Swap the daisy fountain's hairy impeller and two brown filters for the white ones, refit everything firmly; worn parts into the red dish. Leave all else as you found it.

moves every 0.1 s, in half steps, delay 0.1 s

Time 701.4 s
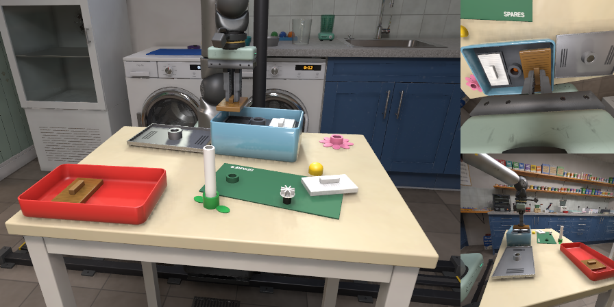C524 R498556459500600500403500525011e486477547

R442490425502496499500
R439510421500496500500e520514422
R438520417498496501500
R440522419498496501500
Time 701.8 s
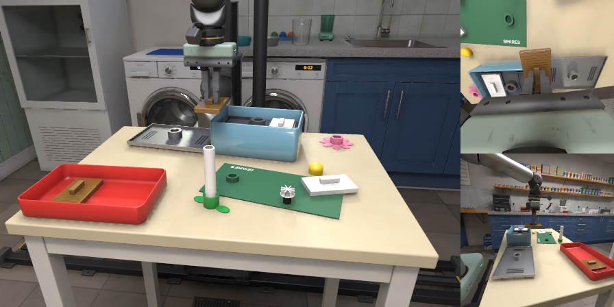C524 R485554443500600501402500522011e489479534

R437524420
R441522421498496501500
R441522421498494501500
R439522419
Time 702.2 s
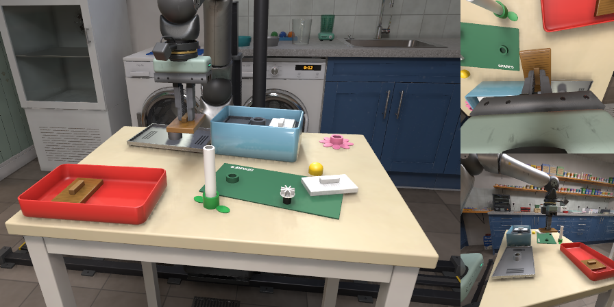C524 R472559425500600500402500519011e490485515

R439522419500496500500
R441522421
R441526421498496501500
R442528425498496501500
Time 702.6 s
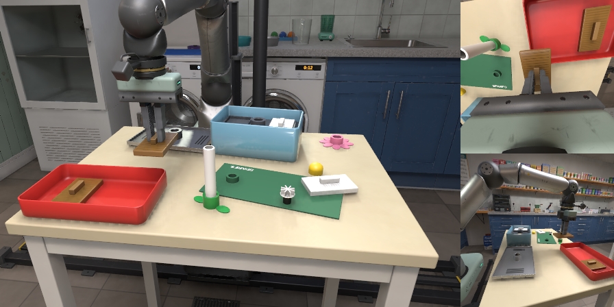C524 R458564407500600501401500516011e485497495

R455534440
R468542459498498501500
R484558479498498501500
R496574493
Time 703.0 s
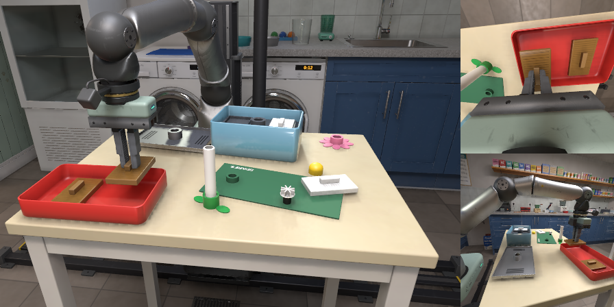C524 R449573395500600500401500514011e478511482

R502566499
R501546502
R501522502
hold
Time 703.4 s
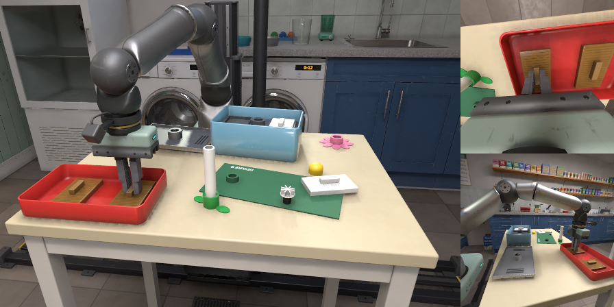C524 R449586395500600500401500514011e478513480

hold
R500500500500500500517
hold
hold
hold
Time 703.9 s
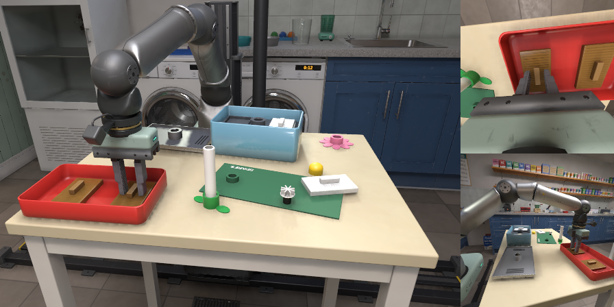C524 R449586395500600500401500514028e478513480

R500488500
R500466500
R513450503500508500500
R536448509500520500500
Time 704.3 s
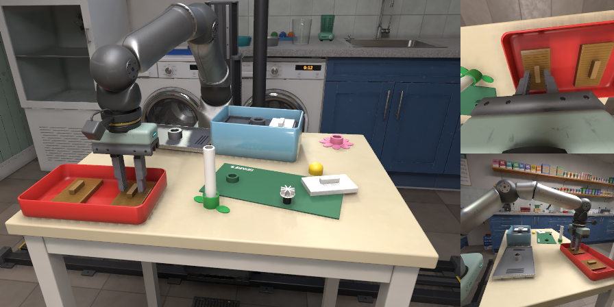C524 R449582395500600500401500514028e478512481

R561460519500528500503
R578478528500534500500
R591492537502536499500e561462539
R595500543502536499500
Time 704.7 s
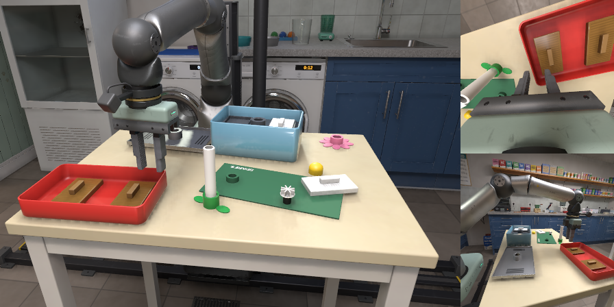C524 R461574399500600500406500533031e485506486

R595504543500534500500
R592504539500534500500
R594504532500536500500
R596506526500536500500
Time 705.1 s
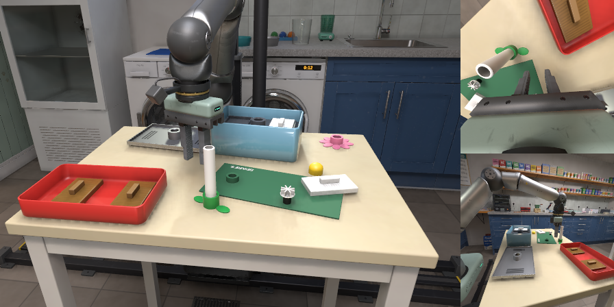C524 R482574408500600500418500557031e497498496

R597506515502536499500
R596504503502536499500
R597506490500536500500
R599506481500536500500
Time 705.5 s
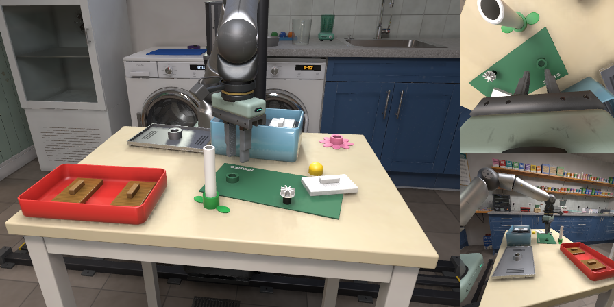C524 R504575412500600500437500578031e507497500

R601506474500536500500
R601506474500536500500
R599506477499536498500e550544478
R598506479499536498500
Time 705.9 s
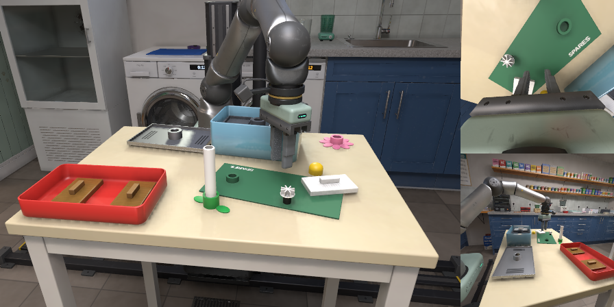C524 R526576407499600500461500592031e517504496

R590504488500532500500
R571504495500526500500
R546502500500516500500
R519500501
